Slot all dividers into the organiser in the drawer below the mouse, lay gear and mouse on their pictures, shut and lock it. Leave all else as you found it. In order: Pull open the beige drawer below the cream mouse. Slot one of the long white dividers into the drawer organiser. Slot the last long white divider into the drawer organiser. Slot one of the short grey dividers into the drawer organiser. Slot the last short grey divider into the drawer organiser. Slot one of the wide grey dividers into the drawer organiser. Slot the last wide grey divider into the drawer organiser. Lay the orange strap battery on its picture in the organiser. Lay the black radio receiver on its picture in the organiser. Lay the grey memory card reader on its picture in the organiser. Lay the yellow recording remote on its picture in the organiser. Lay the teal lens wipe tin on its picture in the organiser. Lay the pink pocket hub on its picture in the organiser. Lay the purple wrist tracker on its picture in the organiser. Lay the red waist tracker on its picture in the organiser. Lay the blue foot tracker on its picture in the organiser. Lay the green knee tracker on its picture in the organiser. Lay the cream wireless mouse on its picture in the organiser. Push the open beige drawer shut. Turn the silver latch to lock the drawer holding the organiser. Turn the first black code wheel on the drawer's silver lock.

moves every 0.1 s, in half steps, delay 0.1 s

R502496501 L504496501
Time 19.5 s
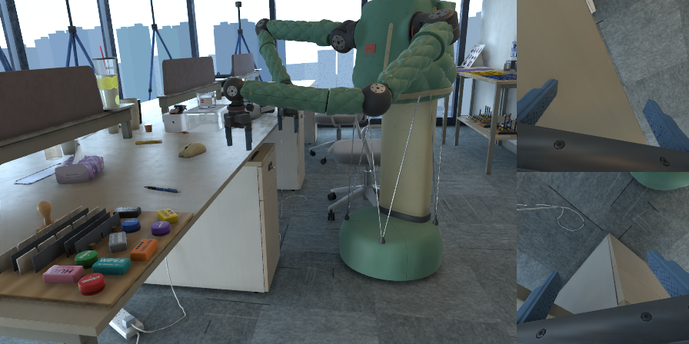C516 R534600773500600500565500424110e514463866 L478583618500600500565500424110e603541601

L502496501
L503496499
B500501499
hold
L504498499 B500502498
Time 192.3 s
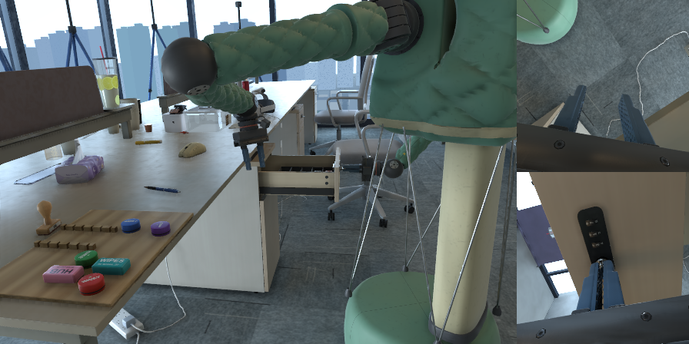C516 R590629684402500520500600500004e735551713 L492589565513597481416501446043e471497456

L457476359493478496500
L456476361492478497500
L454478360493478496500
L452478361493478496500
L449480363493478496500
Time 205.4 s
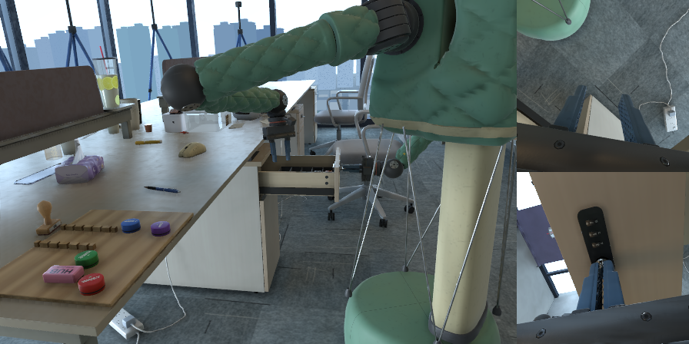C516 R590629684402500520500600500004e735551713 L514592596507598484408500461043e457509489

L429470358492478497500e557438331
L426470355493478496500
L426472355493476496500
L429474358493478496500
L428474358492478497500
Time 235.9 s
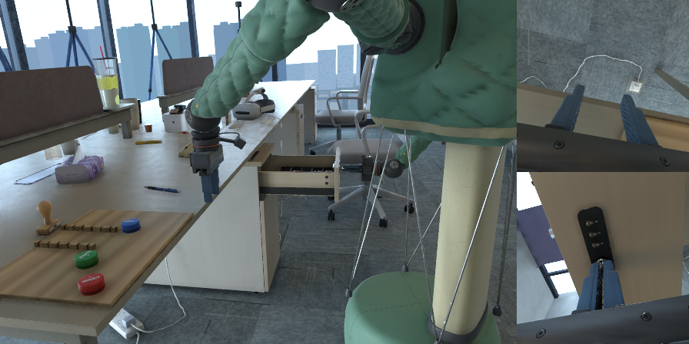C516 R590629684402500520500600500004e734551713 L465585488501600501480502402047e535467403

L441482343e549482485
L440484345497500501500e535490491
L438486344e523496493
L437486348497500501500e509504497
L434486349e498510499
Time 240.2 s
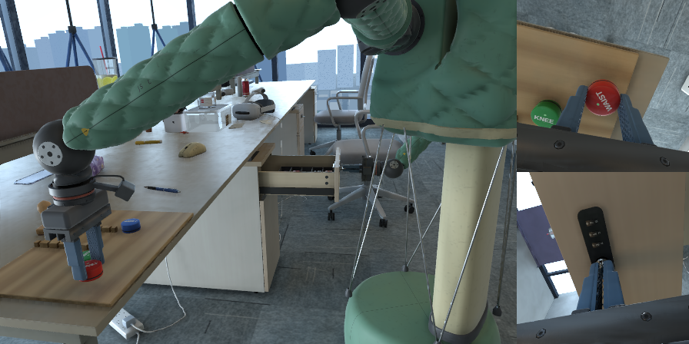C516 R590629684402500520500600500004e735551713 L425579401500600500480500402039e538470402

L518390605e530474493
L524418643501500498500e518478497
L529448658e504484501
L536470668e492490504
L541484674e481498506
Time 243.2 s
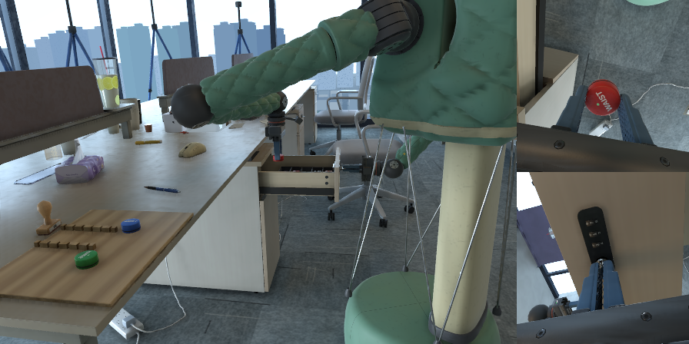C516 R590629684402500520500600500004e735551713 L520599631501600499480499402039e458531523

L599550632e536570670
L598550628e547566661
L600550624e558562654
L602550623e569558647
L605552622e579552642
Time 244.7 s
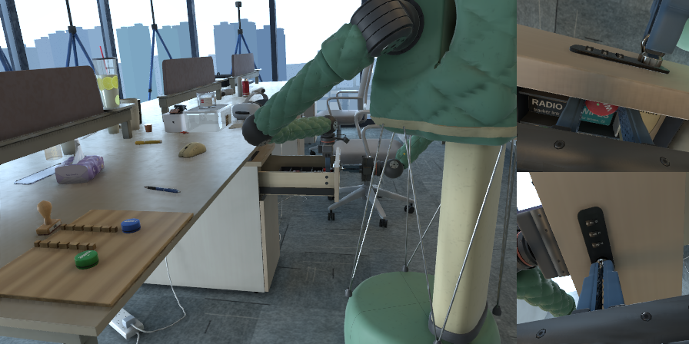C516 R590629684402500520500600500004e735551713 L575634695500600500480500402039e498562597

hold
hold
L499496496
L498496493
hold
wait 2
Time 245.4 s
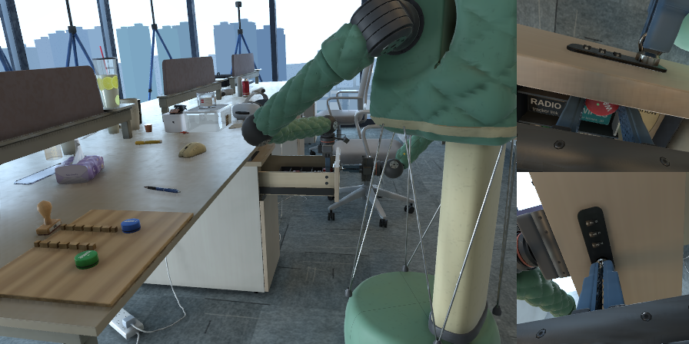C516 R590629684402500520500600500004e735551713 L575634695500600500480500402039e497562597

L501514498
L500528500502502501500
L501538498
L499538497
L499534497e513510504
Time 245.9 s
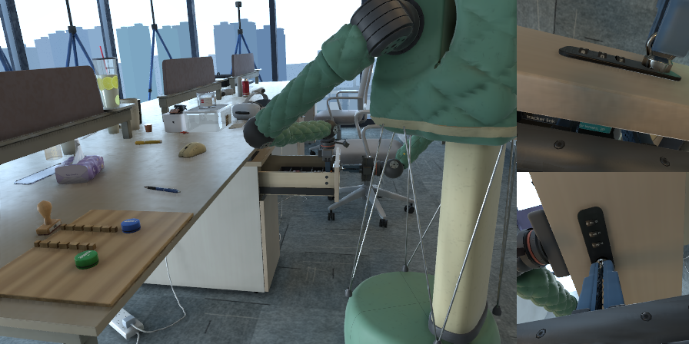C516 R590629684402500520500600500004e735551713 L575640695500600500479500402039e499564596

L500524500
hold
L501502498
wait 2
L501498498500500500510
L501498498500500500507
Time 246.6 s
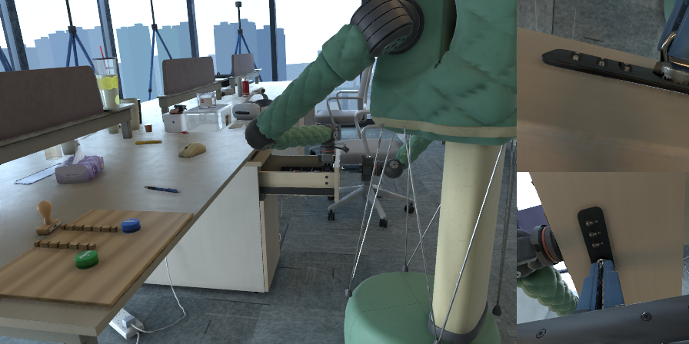C516 R590629684402500520500600500004e735551713 L575645695500600500479500402039e500565596

hold
hold
L501486498
L501466498
L499432497
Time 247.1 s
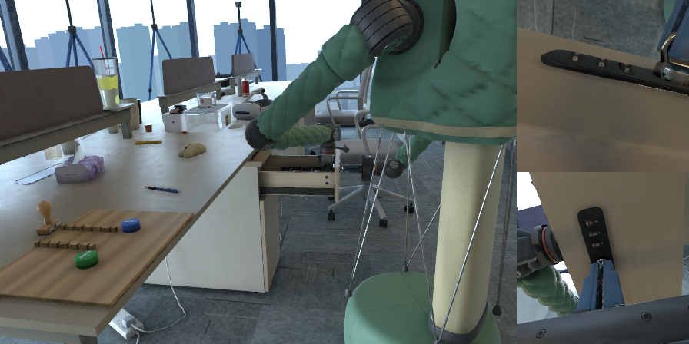C516 R590629684402500520500600500004e735551713 L575644695500600500479500402046e500565596

L496398492e473462510
L482386471e454454491
L459400434e436460458
L441424404e426470425
L431436390e423470409
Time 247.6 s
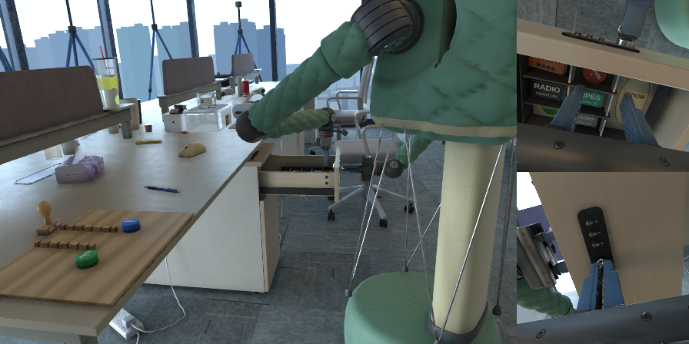C516 R590629684402500520500600500004e734551713 L571622689500600501479501402046e490557592

L432444389e429468402
L429450385e433468393
L429454385e438466389
L429456385e444464384
L429458384e448458377
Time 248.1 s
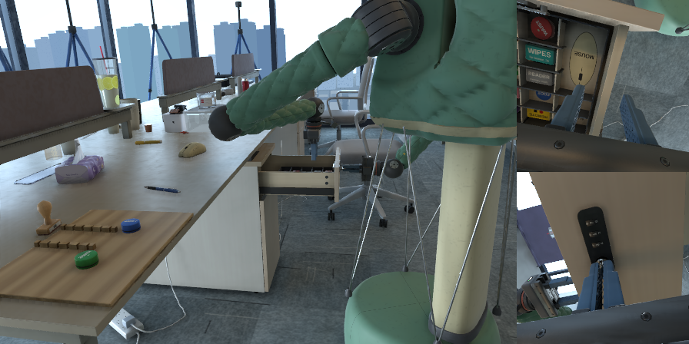C516 R590629684402500520500600500004e735551713 L552607658500600501479501402046e468546559

L429462384e454456373
L427464383e460452366
L424464380497498501500e465448358
L426464382e475446354
L427466383e484442351
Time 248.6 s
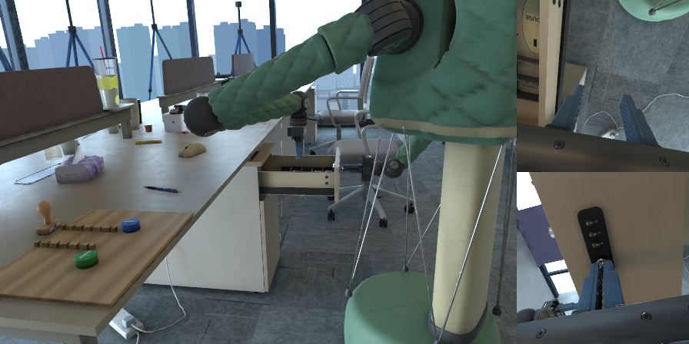C516 R590629684402500520500600500004e735551713 L533597629500600501480500402046e459533524

L426468382e495438346
L426470382e504432343
L426472382e517432343
L426472380e528426341
L427472383e540428349
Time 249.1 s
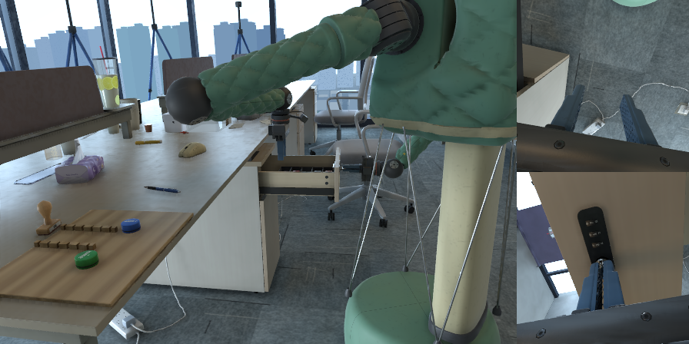C516 R590629684402500520500600500004e735551713 L514590599500600500480500402046e461516482

L427472383e550424350
L426474382e561422356
L425476384
L427480385
L426480382
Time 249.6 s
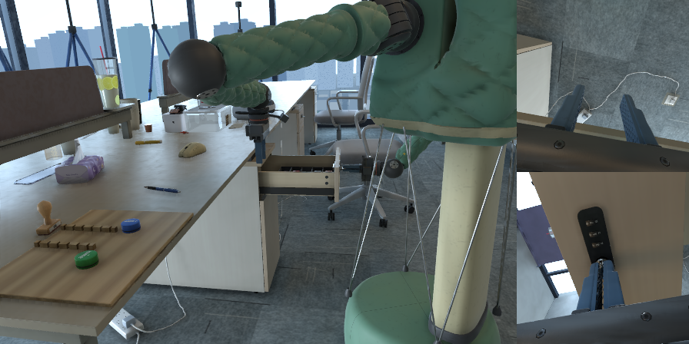C516 R590629684402500520500600500004e735551713 L497584572500600500480500402046e474500452

L427480385
L427480385
L427482385
L427484385
L426486382e580456438
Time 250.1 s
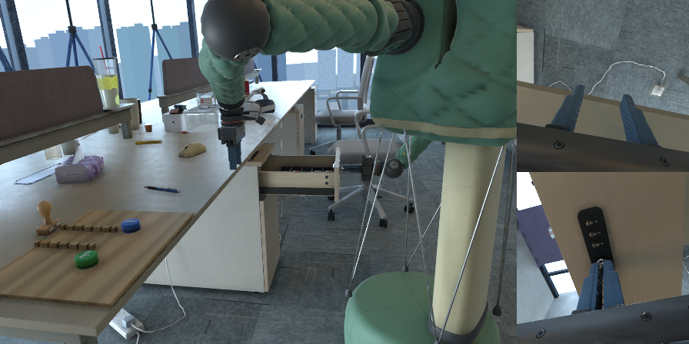C516 R590629684402500520500600500004e735551713 L475579539500600500480500402046e501479422

L426486382
L425488384
L425490384
L428492387e546480475
L426492382e541482480
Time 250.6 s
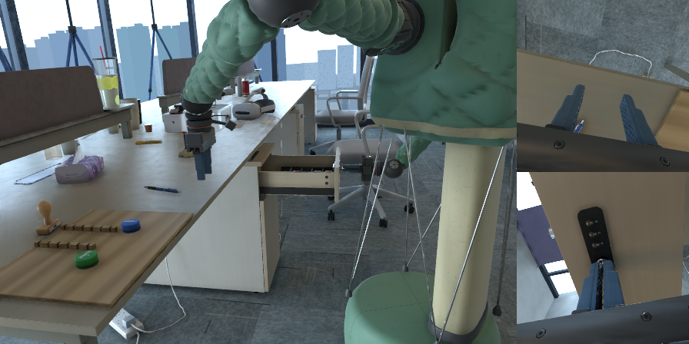C516 R590629684402500520500600500004e735551713 L456577509500600500480500402046e518470411

L427494385e533488484
L425496384e525490487
L424500386e515496492
L424500386e505498497
L429502392e497500501
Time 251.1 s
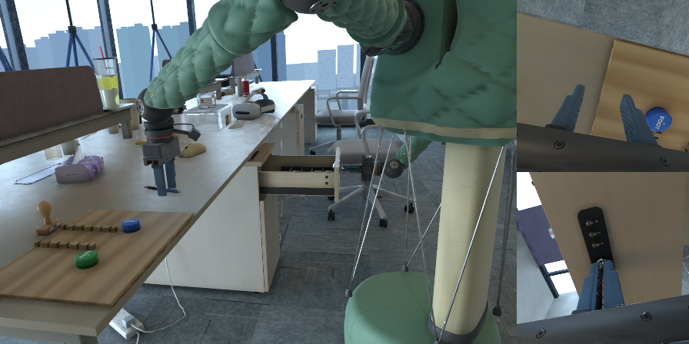C516 R590629684402500520500600500004e734551713 L436577479500600500480500402046e525467408

L439504406e490506505
L455506428e490506505
L471502454e491510503
L485500476
L494498492
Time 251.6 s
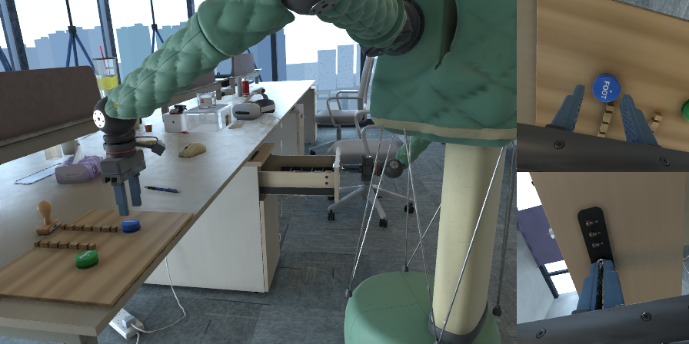C516 R590629684402500520500600500004e734551713 L423579460500600500480500402046e524468408

hold
L503496499500498500500
hold
hold
L505516504500500500506
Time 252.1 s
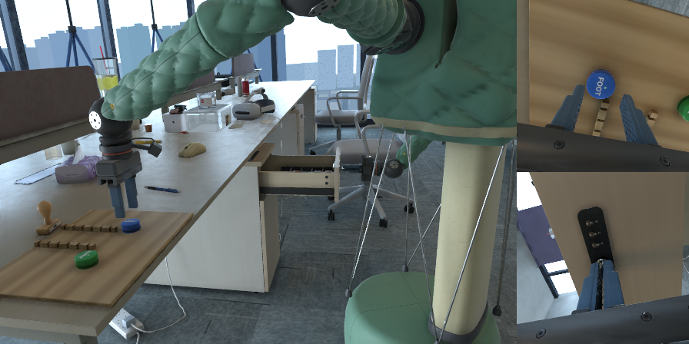C516 R590629684402500520500600500004e734551713 L422579459500600500481500402046e524468408

L507534504
L505542504
L502534501
L502520501
hold
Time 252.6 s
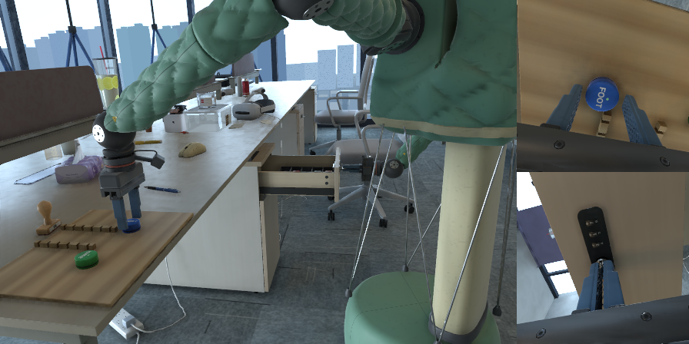C516 R590629684402500520500600500004e734551713 L423588460501600500481500402052e520470410

L504496499499502502500
hold
L502496501
hold
hold
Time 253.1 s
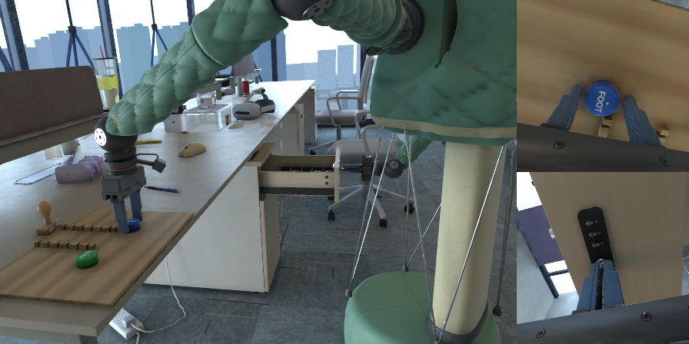C516 R590629684402500520500600500004e734551713 L423588460500600500480500402052e520470410

L502496501
L503496503
hold
hold
hold
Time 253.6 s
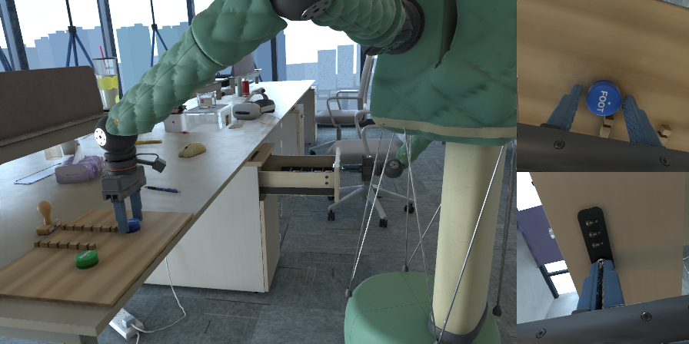C516 R590629684402500520500600500004e734551713 L423588460500600500480500402052e520470410

L502496501500500500460
L502496501500500500460
L502496501500500500460
L503496499500500500460
hold
hold
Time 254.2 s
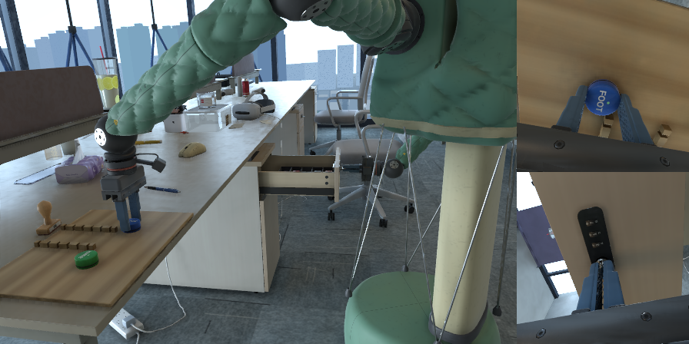C516 R590629684402500520500600500004e734551713 L423588460500600500480500402039e520470410

L502484501
L502464501
L514442515
L536424544
L556426578e527490488
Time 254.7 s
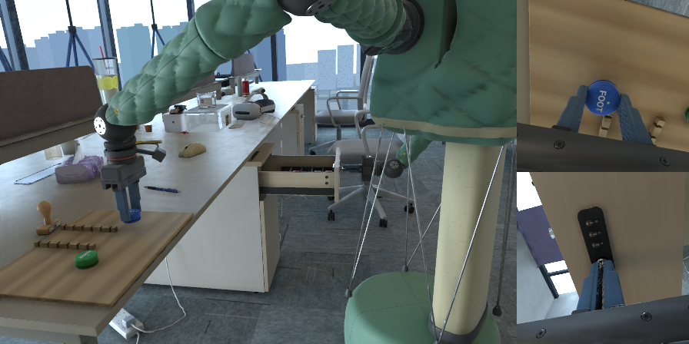C516 R590629684402500520500600500004e734551713 L426578464500600500480500402039e524467408

L570448599e512498496
L574470613e497504501
L574482618e485508506
L573490622
L573496622
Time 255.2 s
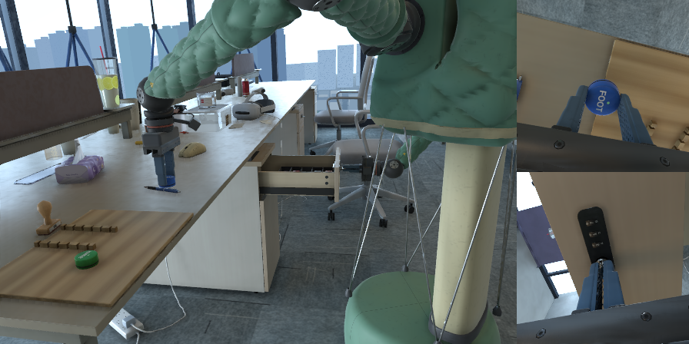C516 R590629684402500520500600500004e734551713 L444570492500600499480499402039e524467408

L571500623
L570502625e442530529
L569506629e430540538
L566508623e427544541
L567510628
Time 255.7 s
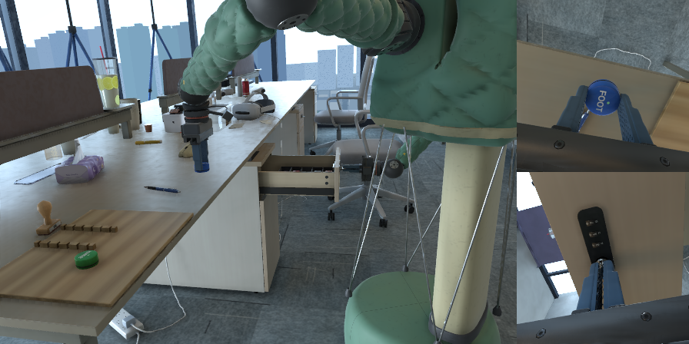C516 R590629684402500520500600500004e735551713 L461572524500600500480500402039e509475416

L564512623
L565516627
L563516627
L561518626
L561520626
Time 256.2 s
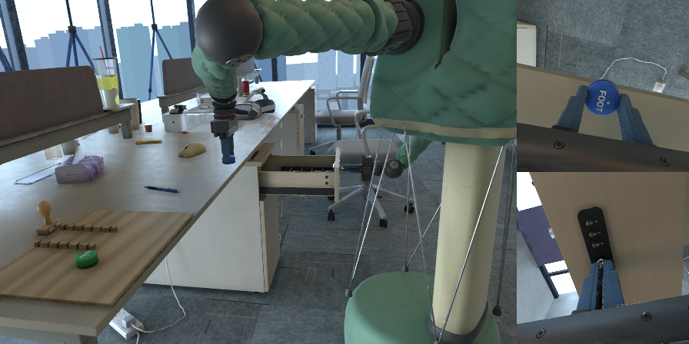C516 R590629684402500520500600500004e735551713 L477577556500600500480500402039e486489435

L561522628e407570619
L559522627e414570630
L555524624e423568635
L557526625e432570640
L557528627e441570645
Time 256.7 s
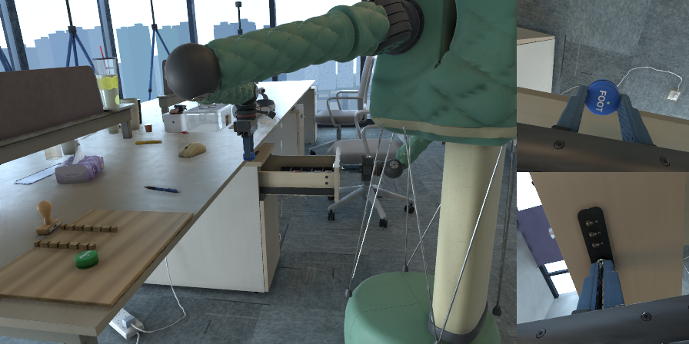C516 R590629684402500520500600500004e735551713 L492584589500600500480500402039e465507468

L554528623e454568649
L557530627e463568654
L553532625502500501500e474562652
L553534625e484560649
L552534623e495556646
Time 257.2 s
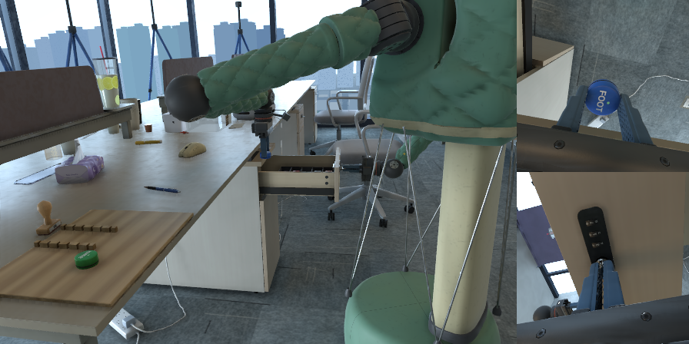C516 R590629684402500520500600500004e735551713 L505592621500600500480500402039e457523506

L553536625e503556649
L548536622e512548641
L549540624e521550640
L549540624e528546636
L548542622e535542630
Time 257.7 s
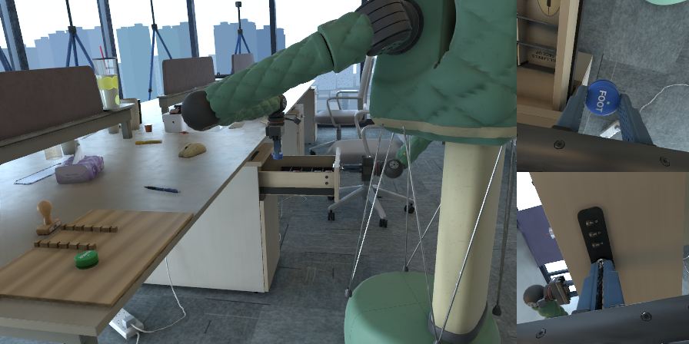C516 R590629684402500520500600500004e735551713 L518603654500600499480500402039e460536543

L544544620e542538628
L542548620e548538622
L543550618e555536620
L542556620e562536618
L541560617e567534613
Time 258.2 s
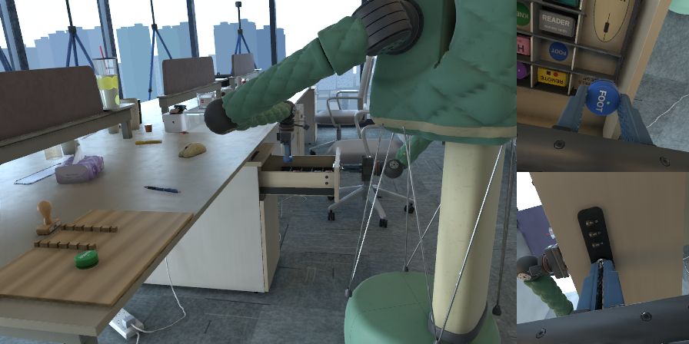C516 R590629684402500520500600500004e735551713 L530616686500600499480499402039e473545575

L535566598e566534594
L527570577
L512562546
L502546520
L496526501
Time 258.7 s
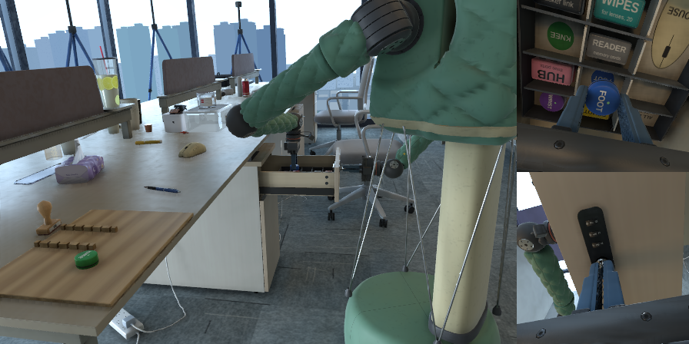C516 R590629684402500520500600500004e735551713 L536633704500600500480500402039e486553590

hold
L499500497
hold
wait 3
L499498496
L500498494
